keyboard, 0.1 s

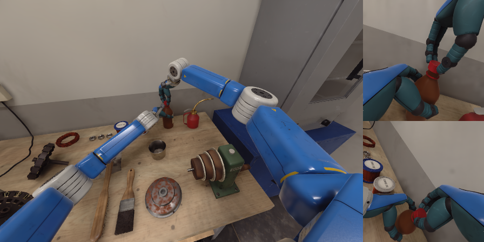R -89 329 614, 0 100 0, -63 0 77, 25, tips 15 27 124, 21 66 125, 4 67 125. L -86 415 616, 66 53 54, 63 0 -77, 66, tips 16 -6 124, 21 -87 125, 4 -88 125. Base. Camera 1412, 0 61 80, 100 0 0

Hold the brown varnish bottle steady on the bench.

R> f1 x16 L> x19 thumb 0 -2 0 index 0 -2 0 middle 0 1 0
